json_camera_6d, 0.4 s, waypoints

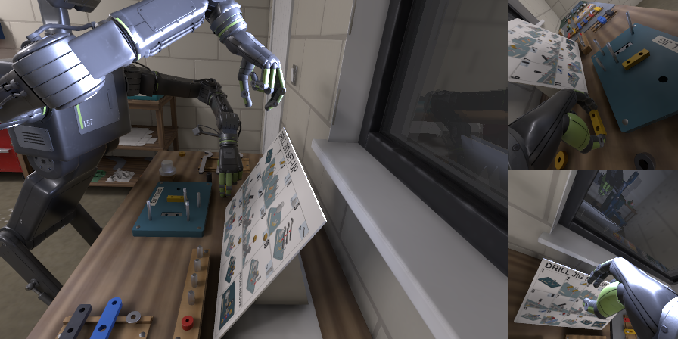R 10 -144 598, -6 90 43, 97 15 -18, 29, tips 15 25 124, 24 69 125, 6 69 125, -10 40 66, -21 39 60. L -98 62 926, -6 90 43, -16 -43 89, 50, tips 15 -15 124, 24 -80 125, 6 -80 125, -10 -40 62, -21 -40 56. Base. Camera 478, 6 -90 -43
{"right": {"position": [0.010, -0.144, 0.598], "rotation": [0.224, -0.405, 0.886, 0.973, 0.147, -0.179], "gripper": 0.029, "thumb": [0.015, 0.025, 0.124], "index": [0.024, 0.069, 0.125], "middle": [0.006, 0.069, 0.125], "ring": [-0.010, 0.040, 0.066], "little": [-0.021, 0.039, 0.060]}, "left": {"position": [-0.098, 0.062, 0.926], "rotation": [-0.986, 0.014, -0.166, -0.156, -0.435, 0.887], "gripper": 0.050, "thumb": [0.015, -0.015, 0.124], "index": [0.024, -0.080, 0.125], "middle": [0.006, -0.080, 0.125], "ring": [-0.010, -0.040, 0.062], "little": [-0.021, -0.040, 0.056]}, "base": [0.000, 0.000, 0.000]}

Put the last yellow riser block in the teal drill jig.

{"right": {"position": [0.010, -0.144, 0.598], "rotation": [0.224, -0.404, 0.887, 0.973, 0.148, -0.179], "gripper": 0.029, "thumb": [0.015, 0.024, 0.124], "index": [0.024, 0.069, 0.125], "middle": [0.006, 0.069, 0.125], "ring": [-0.010, 0.041, 0.066], "little": [-0.021, 0.039, 0.059]}, "left": {"position": [-0.109, 0.027, 0.904], "rotation": [-0.988, 0.005, -0.152, -0.139, -0.434, 0.890], "gripper": 0.037, "thumb": [0.015, -0.021, 0.124], "index": [0.023, -0.075, 0.125], "middle": [0.006, -0.075, 0.125], "ring": [-0.010, -0.041, 0.057], "little": [-0.021, -0.040, 0.052]}, "base": [0.000, 0.000, 0.000]}
